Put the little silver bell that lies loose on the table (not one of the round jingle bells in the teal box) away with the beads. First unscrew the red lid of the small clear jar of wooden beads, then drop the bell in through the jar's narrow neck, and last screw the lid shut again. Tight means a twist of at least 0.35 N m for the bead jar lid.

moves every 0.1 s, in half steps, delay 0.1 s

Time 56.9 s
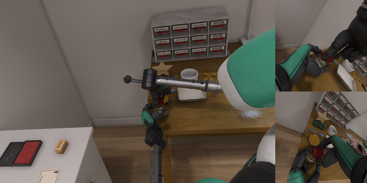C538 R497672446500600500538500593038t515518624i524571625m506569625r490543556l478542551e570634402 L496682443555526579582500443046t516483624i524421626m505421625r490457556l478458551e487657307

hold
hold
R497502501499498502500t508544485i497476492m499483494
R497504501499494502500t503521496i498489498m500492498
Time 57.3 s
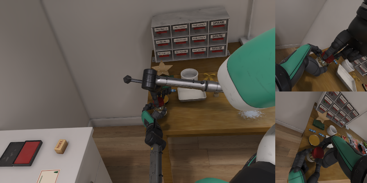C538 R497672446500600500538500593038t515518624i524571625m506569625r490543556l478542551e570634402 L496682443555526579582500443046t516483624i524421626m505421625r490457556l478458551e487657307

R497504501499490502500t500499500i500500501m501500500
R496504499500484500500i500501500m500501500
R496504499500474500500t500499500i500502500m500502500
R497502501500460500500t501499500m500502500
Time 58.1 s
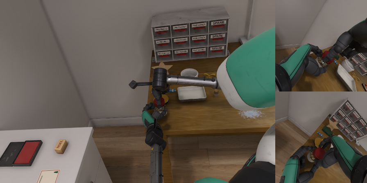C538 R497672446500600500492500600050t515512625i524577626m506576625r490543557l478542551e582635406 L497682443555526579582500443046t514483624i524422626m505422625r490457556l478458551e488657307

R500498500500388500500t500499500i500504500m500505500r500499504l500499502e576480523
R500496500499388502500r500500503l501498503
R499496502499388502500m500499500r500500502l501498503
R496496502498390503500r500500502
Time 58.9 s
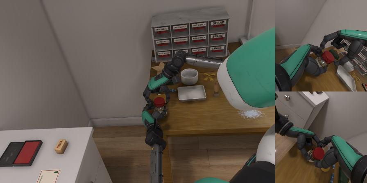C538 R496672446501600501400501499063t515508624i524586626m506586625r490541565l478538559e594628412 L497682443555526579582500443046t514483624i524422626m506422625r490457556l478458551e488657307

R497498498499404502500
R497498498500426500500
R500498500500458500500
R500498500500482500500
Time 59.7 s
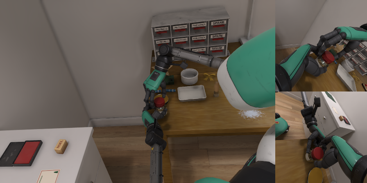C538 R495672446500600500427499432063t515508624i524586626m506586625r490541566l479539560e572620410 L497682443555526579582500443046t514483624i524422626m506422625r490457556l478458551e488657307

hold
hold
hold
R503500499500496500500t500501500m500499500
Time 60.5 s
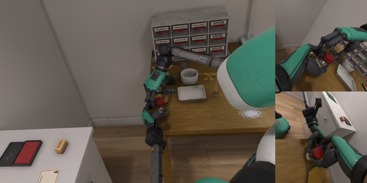C538 R496672446500600500429499429056t515511624i524583625m506582625r490541566l479539560e571619410 L497682443555526579582500443046t515483624i524422626m506422625r490457556l478458551e488657307

Rt500504500i500495500m500495500
Rt500504500i500495500m500495500
R500500500501504498500t500504500i500495500m500495500
R500502500501522498500t500499500i500495500m500495500
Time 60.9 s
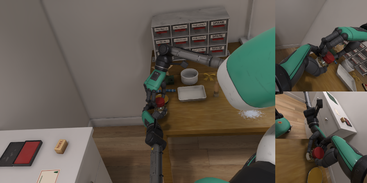C538 R496671445500600500430499428046t515515624i524576625m506576625r490541566l479539560e570619410 L497682443555526579582500443046t515483624i524422626m506422625r490457556l478458551e488657307

R500504500500544500500i500499500m500495500 Lt507451480
R502506501499566502500m500495500
R502504501499580502500t501511499i500496499m500497499e594534511
R500504500499588502500t502530494i499486497m499489496r500500497l500500498
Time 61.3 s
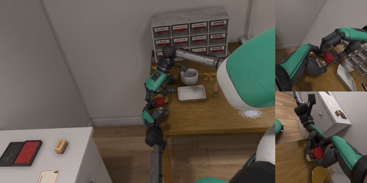C538 R496672446500600500414500449044t515514624i524574626m506571626r490541566l479539560e581625411 L497682443556526579582500442046t516483624i524422626m506422625r490457556l478458551e488657307

R501502498499588502500t505543485i498479494m499482492l500500497
R499502497499588502500t506545483i497477493m499479491r500500497
R498500499499588502500t507546482i497475492m499477490r500500497l501501497
R498500499499582502500t507545482r500500497
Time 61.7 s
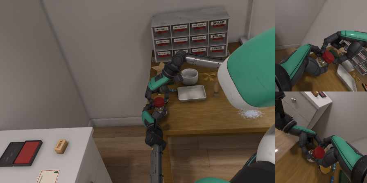C538 R496673446501600500400501507038t513519624i525572625m506571625r490541563l479539557e596629412 L496682443556526579582500442046t516483624i524422626m506422625r490457556l478458551e488657307

R498500499499572502500r500500497l501501498
R497500501500546500500r500500497l500500498
hold
Rt509545482r500501497l500500498
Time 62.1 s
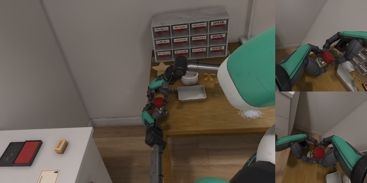C538 R496672446500600500415500552038t513519624i526571625m505571625r490541560l479540554e599630411 L496682443555526579582500443046t516483624i524422626m506422625r490457556l478458551e488657307

hold
hold
R498500499t508546481i495476492m501478491r500501499l500501499
hold
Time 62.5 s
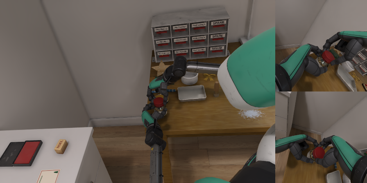C538 R496672446500600500415500553038t514518624i526571625m505570625r490541557l479540552e598630411 L496682443555526579582500443046t516483624i524422626m506422625r490457556l478458551e488657307

hold
hold
R498504499500510500500
R498504499500520500500
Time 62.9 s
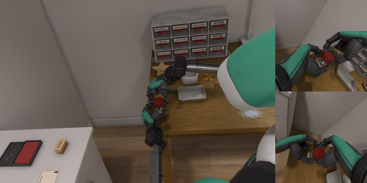C538 R496672446500600500415500553038t514518624i524572625m507571625r490542557l478541551e598630411 L496682443555526579582500443046t516483624i524422626m506422625r490457556l478458551e488657307

R498506499500532500500
R498506499499538502500
R498504499499544502500
R497504501500544500500t509546481r500501499l500501500e478506497
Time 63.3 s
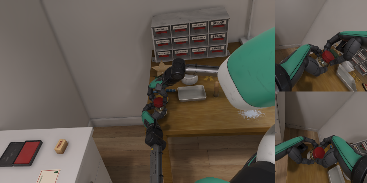C538 R496673446500600500427500569038t514518624i524572625m507570625r490542557l478541551e597632410 L496682443555526579582500443046t516483624i524422626m506422625r490457556l478458551e488657307

R497506501501546498500
R496506499498544499500
R498506499498544499500
R497506501500546500500
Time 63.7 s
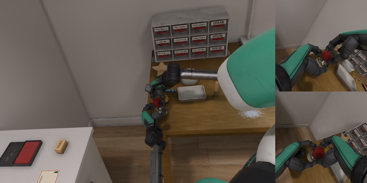C538 R496673446500600500451500587038t515518624i524572625m507570625r490543556l478542551e593633410 L496682443555526579582500443046t517483624i524422626m506422625r490457556l478458551e488657307

R497506501501546498500 Lt504451480m500527491
R497506501498546499500
R497506501498546499500
R498504499498544499500t514547481i497477493
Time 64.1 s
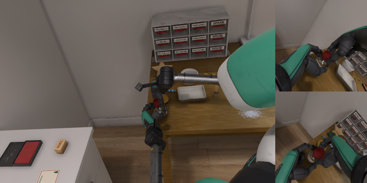C538 R496673446499600500480500598038t510518624i524571625m507570625r490543556l478542551e586634408 L496682443556526579582500442046t516483624i524422626m506422625r490457556l478458551e487657307

R498504499499528497500
Rt518547481
hold
Rt520547480m497477490
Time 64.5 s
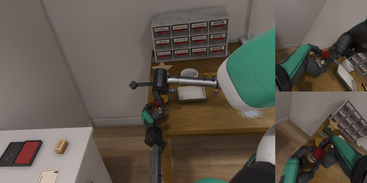C538 R496673446500600500499500600037t507518624i524570625m508571625r490543556l478542551e581635406 L496682443556526579582500442046t516483624i524422626m506422626r490457556l478458551e487657307

hold
R500504500500504500500
Rt520548480i497477492m500478491
hold
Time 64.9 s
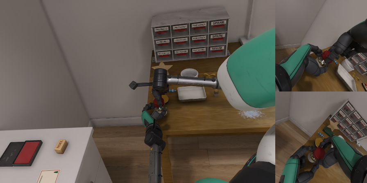C538 R496673446500600501499499600038t510518624i524571625m505570625r490543556l478542551e581635406 L496682443556526579581500442046t516483624i524422626m506422626r490457556l478458551e487657307

R499504502498502499500
hold
R497504501498510499500
R497504501498522499500e476492496
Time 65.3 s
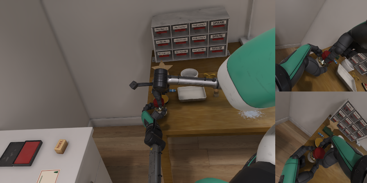C538 R496673446499600501499499600038t511518624i524571625m506570625r490543556l478542551e581635406 L496682443556526579581500442046t516483624i524422626m506422626r490457556l478458551e487657307

R496504502498536499500
R498504503498548499500t519548479
R499504502498542499500
hold
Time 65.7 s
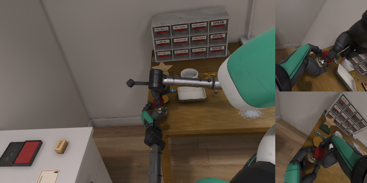C538 R496673446499600500519500598038t510518624i524570625m506570625r490543556l478542551e576634405 L496682443556526578581500442046t516482624i525421626m506421626r490457556l478458551e487657307

R499504502500510500500
hold
hold
hold
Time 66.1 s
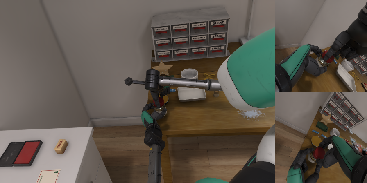C538 R496673446499600501527500596038t510518624i524570625m506570625r490543556l478542551e573634404 L496682443557526578581500441046t516482624i525421626m506421626r490457556l478458551e486657307

hold
hold
Ri496476491
hold
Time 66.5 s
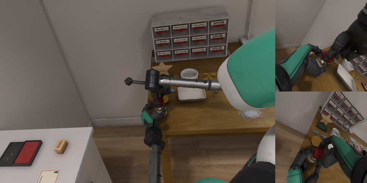C538 R496673446499600501527500596038t511518624i524571625m506570625r490543556l478542551e573634404 L496682442557526578581500442046t516482624i525421626m506421626r490457556l478458551e486657307

hold
hold
hold
hold
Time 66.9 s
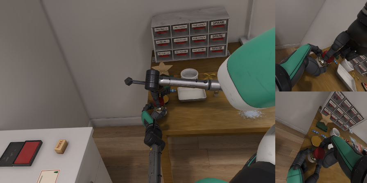C538 R496673446499600501527500596038t511518624i523571625m506570625r490543556l478542551e573634404 L496682442557526578581500442046t515482624i525421626m506421626r490457556l478458551e487657307

hold
hold
hold
hold
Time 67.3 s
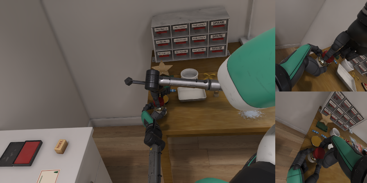C538 R496673446499600501527500596038t511518624i523571625m506570625r490543556l478542551e573634404 L496682442557526578581500442046t515482624i525421626m506421626r490457556l478458551e487657307

hold
hold
hold
hold
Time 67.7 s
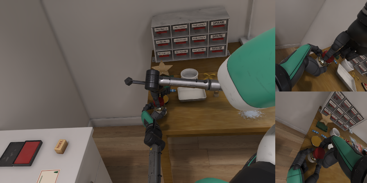C538 R496673446499600501527500596038t511518624i523571625m506570625r490543556l478542551e573634404 L496682442557526578581500442046t515482624i525421626m506421626r490457556l478458551e487657307

hold
hold
hold
hold
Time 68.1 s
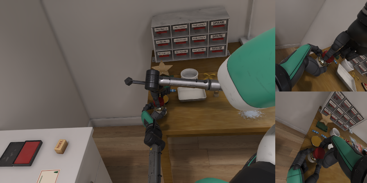C538 R496673446499600501527500596038t511518624i523571625m506570625r490543556l478542551e573634404 L496682442557526578581500442046t515481624i525421626m506421626r490457556l478458551e487657307

hold
hold
hold
hold
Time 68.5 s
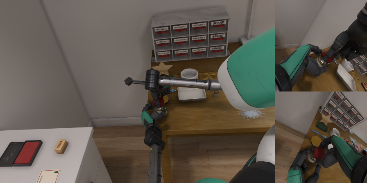C538 R496673446499600501527500596038t511518624i523571625m506570625r490543556l478542551e573634404 L496682442557526578581500442046t515481624i525421626m506421626r490457556l478458551e487657307

hold
hold
R497504501498500499500t514533491i498484496m499485495 Lt505455483i497527493m499527490
R497504501498496499500t504508499i499496499m500496499 Lt502473495i498514499m500514496r500501502l500500501
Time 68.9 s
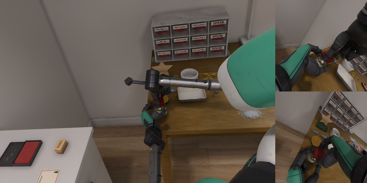C538 R496673446499600501527500596038t511518624i523571625m506570625r490543556l478542551e573634404 L496682442557526578581500442046t515481624i525421626m506421626r490457556l478458551e487657307

R498504499498494499500t500499500i500501500m500501500 Lt500506503i499491502m500491500r500502506l501502505
R498504499498494499500t501499500i500501500m500501500 L504500501t500522501i499483500m500479499l501502507
R498504499498494499500t502498500i500501500m500501500 L502500501t500527499i499478498m500478499r500501507
R500500500499496497500t501499500i500502500m500502500 Lt500521497l500501504
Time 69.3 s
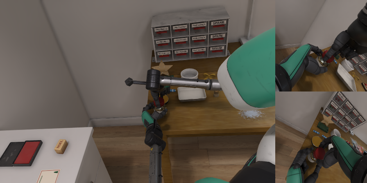C538 R496673446499600500523500597043t510515624i523573625m506572625r490543556l478542551e574634404 L497682442556526579581500442062t515489627i524412628m507412627r490459561l479460556e487657307

R501482498t502495500i500507500m500507500r500499502l500499501 Lt500508498i500495498m500496499r500501503l500500502
R501460498500498500500t504491500i500512500m501512500r500500504l501498505 Lt500501500i500501500r500500502l500500501
R507432493t503489500i501516500m501515500r500499503l500499503 Lm500501500r500500501
R517416485t502488500i501517500m500516500r500498506l501498503 L498498496
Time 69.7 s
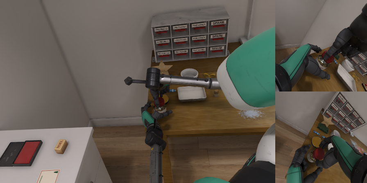C538 R496670446500600500521500598055t512510624i523580625m506580625r490542558l478541553e574633405 L496682443556526579582500443095t515508624i524399625m507398625r490460566l479461560e488657307

R532412471t501491500m500511500r500498505l501498503e518478520 L490494483
R542424463i500504500r500499505e527480521 L479490467
R539444464e531470526 L466478448e441492448
R529460471l500500501e527454531 L457468435
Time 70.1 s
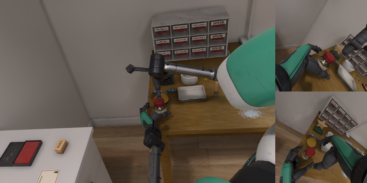C538 R501654441499600500520500598083t514498624i524596625m506595625r490540564l479538557e578629408 L494681440555526579582500443094t515508624i524399626m507399625r490460566l479461560e485657304

R516480484l500500501e518460524 L454454432
L461446440500502500500
Rl500501501 L470448455
L480462469
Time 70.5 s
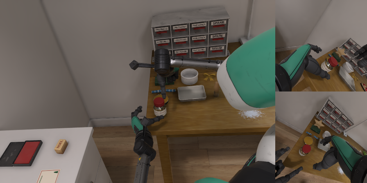C538 R505648438499600500520500598084t515497624i524596626m506596625r490540566l479538558e582623412 L486673427555526579582500443094t515508624i524399626m507399625r490460566l479461560e470654291

L491478484
Rl500500501
hold
L500500500
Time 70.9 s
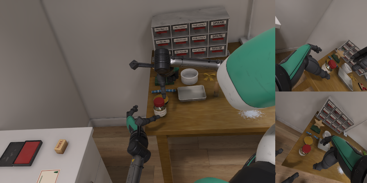C538 R505648438500600500520500598084t515497624i524596626m506596625r490540566l479539559e582623412 L483668423555526579582500443094t515508624i524399626m507399625r490460566l479461560e465650287

hold
hold
hold
hold
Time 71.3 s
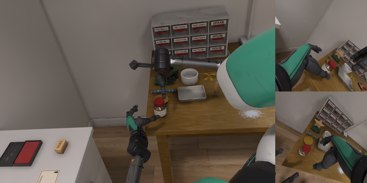C538 R505648438500600500520500598084t515497624i524596626m506596625r490540566l479539560e582623412 L483668423556526579582500442094t515508624i524399626m507399625r490460566l479461560e465650287

hold
hold
hold
hold
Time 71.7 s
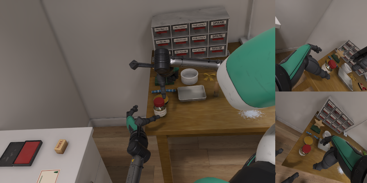C538 R505648438500600500520500598084t515497624i524596626m506596625r490540566l479539560e582623412 L483668423556526579582500442094t515508624i524399626m507399625r490460566l479461560e465650287

hold
hold
hold
hold
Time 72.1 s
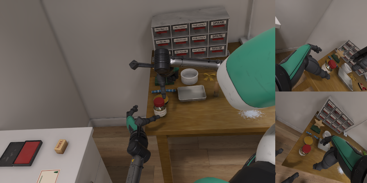C538 R505648438500600500520500598084t515497624i524596626m506596625r490540566l479539560e582623412 L483668423556526579582500442094t515508624i524399626m507399625r490460566l479461560e465650287

hold
hold
hold
hold
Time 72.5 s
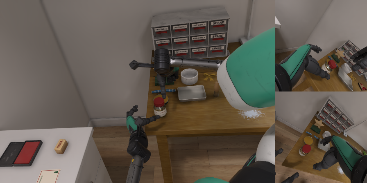C538 R505648438500600500520500598084t515497624i524596626m506596625r490540566l479539560e582623412 L483668423556526579582500442094t515508624i524399626m507399625r490460566l479461560e465650287

done
